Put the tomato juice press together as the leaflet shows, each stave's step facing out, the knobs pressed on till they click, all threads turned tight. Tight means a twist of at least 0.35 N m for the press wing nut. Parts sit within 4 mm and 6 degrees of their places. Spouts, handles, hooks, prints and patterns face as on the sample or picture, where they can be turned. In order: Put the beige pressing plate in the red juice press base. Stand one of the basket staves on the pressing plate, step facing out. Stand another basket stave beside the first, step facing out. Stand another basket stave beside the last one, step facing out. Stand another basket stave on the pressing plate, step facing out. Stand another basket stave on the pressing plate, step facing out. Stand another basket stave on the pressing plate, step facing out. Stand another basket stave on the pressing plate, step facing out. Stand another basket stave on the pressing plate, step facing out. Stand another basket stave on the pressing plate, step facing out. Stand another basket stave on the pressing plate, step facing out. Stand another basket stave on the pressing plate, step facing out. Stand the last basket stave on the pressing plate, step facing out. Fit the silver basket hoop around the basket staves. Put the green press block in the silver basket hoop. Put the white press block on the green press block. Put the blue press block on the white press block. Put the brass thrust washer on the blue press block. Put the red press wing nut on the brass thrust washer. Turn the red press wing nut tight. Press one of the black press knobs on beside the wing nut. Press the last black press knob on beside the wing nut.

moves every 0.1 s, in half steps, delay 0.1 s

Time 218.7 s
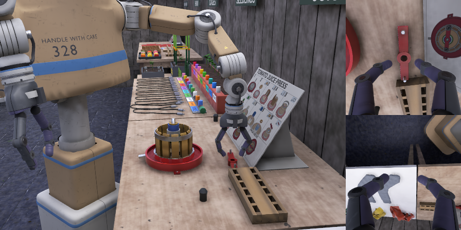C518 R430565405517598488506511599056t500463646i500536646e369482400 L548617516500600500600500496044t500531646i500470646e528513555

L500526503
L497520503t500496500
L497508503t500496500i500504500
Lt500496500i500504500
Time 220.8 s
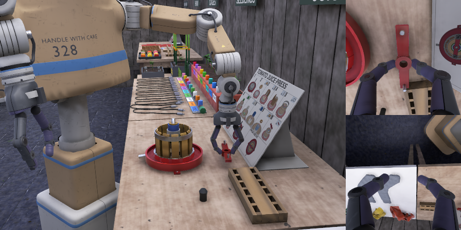C518 R430565405517598488506511599056t500463646i500536646e369482400 L543616520500600500600500495027t500522646i500479646e530511561

B494510527
B490515544
B488518554
B487520560
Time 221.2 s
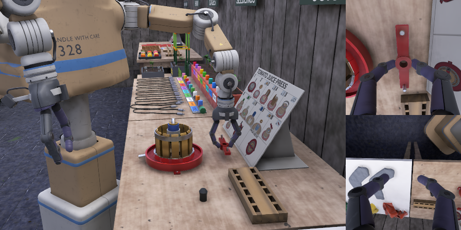C518 R443565413518598490496511599056t500463646i500536646e379481402 L544616538500600500600500505027t500522646i500479646e528511574

B488520558
B490516546
B493511532
hold
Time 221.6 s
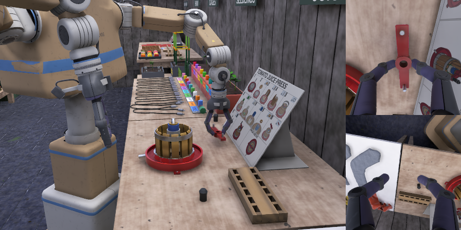C518 R461565430519598493481511598056t500463646i500536646e401482408 L542617568500600500598500520027t500522646i500479646e520511602

hold
hold
hold
hold
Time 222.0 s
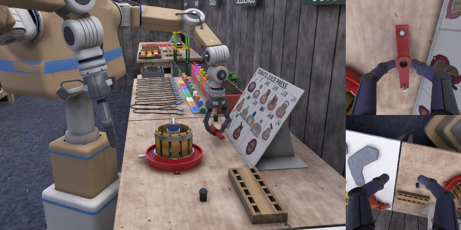C518 R462565430520598493480511597056t500463646i500536646e404482409 L541616569500600500598500521027t500522646i500479646e518511606

L488482495500502500500
L477468480500506500500
L461448465500510500500
L449434455500512500500
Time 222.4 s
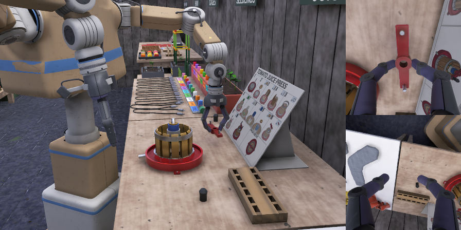C518 R462565430520598493480511597056t500463646i500536646e404482409 L538612567500600500598500519027t500522646i500479646e518509606

R497498500 L441420446500516500500
L435416443500518500500
L434414441501518501500
L435416443501516501500
